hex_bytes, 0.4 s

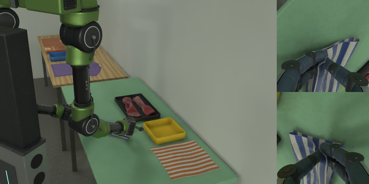R -38 980 1497, -11 84 52, -23 49 -84, 0, tips 0 -5 146, 12 3 148, -12 3 147. L -271 980 1596, 39 85 36, 31 -49 81, 0, tips 0 5 146, 12 -3 147, -12 -5 147. Base. Camera 1014, 1 43 90, 100 -3 0

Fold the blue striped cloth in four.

7FB806809800800800FFF8008008008008008008008008007F97FC806800800800FFF800800800800800800800800800800800800
